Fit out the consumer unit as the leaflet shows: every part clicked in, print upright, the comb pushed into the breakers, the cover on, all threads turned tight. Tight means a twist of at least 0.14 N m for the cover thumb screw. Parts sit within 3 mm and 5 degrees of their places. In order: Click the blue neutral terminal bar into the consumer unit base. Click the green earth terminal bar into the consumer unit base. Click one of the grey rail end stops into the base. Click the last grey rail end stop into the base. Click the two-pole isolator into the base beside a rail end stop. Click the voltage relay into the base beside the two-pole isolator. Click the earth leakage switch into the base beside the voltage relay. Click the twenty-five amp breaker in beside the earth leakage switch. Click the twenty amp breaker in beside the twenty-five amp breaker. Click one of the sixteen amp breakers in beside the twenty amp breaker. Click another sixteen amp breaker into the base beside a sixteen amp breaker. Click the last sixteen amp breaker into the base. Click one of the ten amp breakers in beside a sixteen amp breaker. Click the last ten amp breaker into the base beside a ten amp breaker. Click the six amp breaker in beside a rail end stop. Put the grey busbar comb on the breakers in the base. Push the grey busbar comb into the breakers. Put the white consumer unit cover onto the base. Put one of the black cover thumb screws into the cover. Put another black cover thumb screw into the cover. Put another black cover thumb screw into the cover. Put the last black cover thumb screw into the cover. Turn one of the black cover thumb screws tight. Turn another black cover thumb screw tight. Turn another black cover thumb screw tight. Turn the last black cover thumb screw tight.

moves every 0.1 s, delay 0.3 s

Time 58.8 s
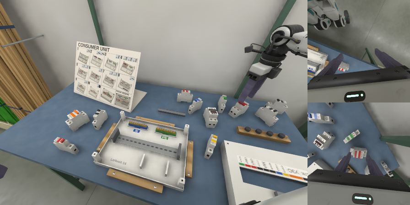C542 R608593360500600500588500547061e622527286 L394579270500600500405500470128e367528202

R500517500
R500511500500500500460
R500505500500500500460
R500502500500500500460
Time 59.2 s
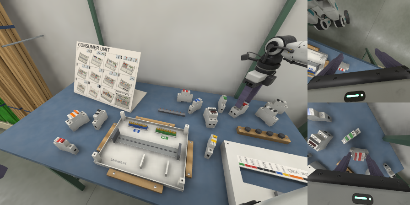C542 R608601360500600500588500548061e622529286 L394579270500600500405500470128e367528202

R500500500
R500500500501500500460
R500500500501500500490
R500499500500500500490
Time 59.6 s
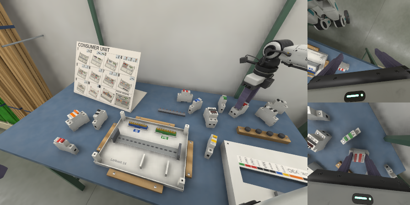C542 R608603360500600500588500548044e622530286 L394579270500600500405500470128e367528201

R500494500500500500490
R499487500500500500500
R495476499
R490466498500498500500
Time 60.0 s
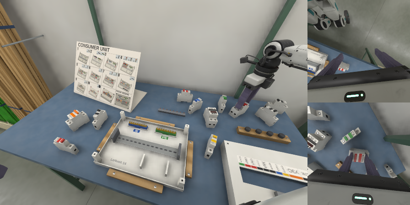C542 R608603359500600500588500548044e622530286 L394579270500600500405500470128e367528201

R478461494500496500500
R465461490499494500500
R454470487499492500500
R446481486499491501500e493488506
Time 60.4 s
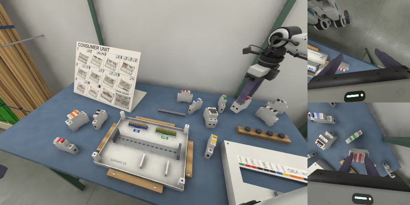C542 R605591359500600500587500549044e622528285 L394579270500600500405500470128e367528201

R442491484499491501500e490488510
R440497484499490501500e488490512
R440500483499490502500e485491515
R440500483499490502500e482489516
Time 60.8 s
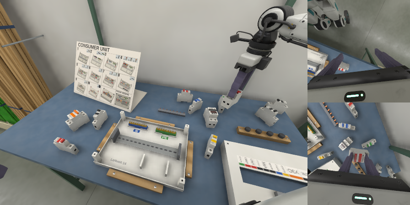C542 R583580353500600500580500560044e620524287 L394579270500600500405500470128e367528201

R440500484499490502500
R440500484499490501500
R440500483499490501500
R440500483499490501500
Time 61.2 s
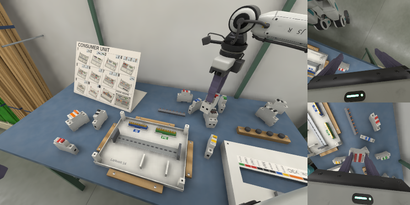C542 R557580345499600499570502572044e613519294 L394579270500600500405500470128e367528202

R441500484499490501500e462489520
R441500484499490502500e460489518
R441499484499490502500e457492517
R440499484499490501500e453494515
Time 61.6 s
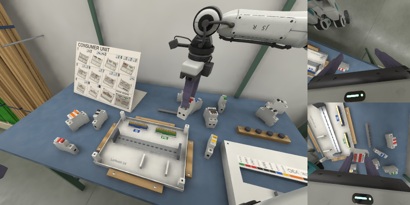C542 R530580338499600497558503581044e599514304 L394579270500600500405500470128e367528202

R441501484499490501500e450495512
R441502484500490501500
R442507485500490501500
R445513486499491501500
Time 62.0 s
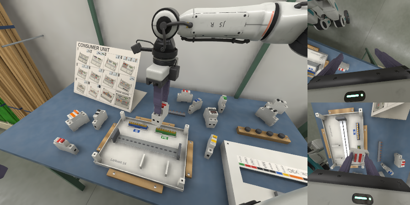C542 R507580331499600495546505589044e579511311 L394579270500600500405500470128e367528202

R453520488499493501500
R463526491500495501500
R475527495501497501500
R486525498
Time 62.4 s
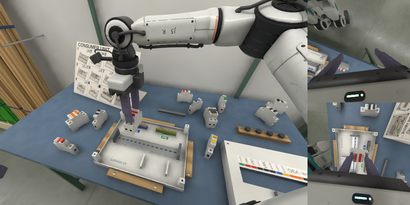C542 R481583324499600493532507594044e555512315 L394579270500600500405500470128e367528202

R493518500500499501500
R496510500
R499505500
hold
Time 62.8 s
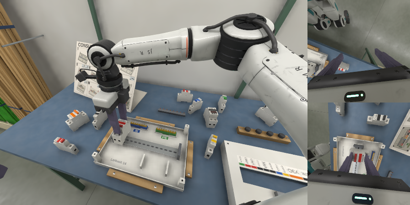C542 R468596321499600493527507596044e543518315 L394579270500600500405500470128e367528202

hold
hold
hold
R499502500
R497505499500501500500
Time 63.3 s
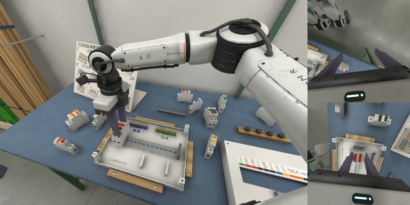C542 R468598321498600493526507596044e542520315 L394579270500600500405500470128e367528201

R496504498
R497502498501500499500
R498501497504500499500
R499502497506500499500
R500506498504500499500
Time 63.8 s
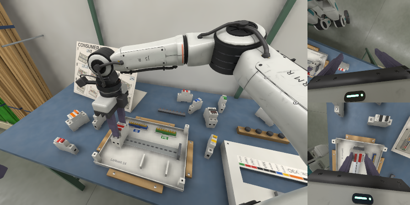C542 R467600321498600493527507596044e541521315 L394579270500600500405500470128e367528201

R500510500
R500514501
R500517501
hold
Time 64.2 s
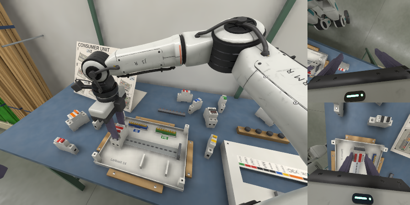C542 R466601320500600500527500596044e539519314 L394579270500600500405500470128e367528202

hold
R500511500
R500506500
R500501500
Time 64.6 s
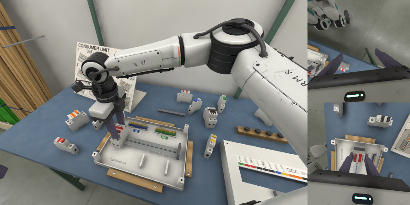C542 R466601321500600500527500596044e539520315 L394579270500600500405500470128e367528202

R500498500e499495499
hold
R500497500
hold
